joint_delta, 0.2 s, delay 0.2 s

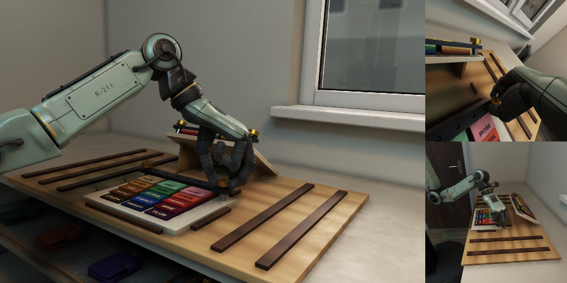R joints 35 8 113 -22 -91 33, 469 -347 71, 1 0 -100, 27 -96 0, 16, tips 20 39 148, 31 74 149, 8 75 149, -13 52 68. Torso joints 640. Camera -167 -533 277, 93 31 -20, 32 -95 3

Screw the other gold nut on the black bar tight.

R436580390334331835498t500500500i500500500m501500500r500499500
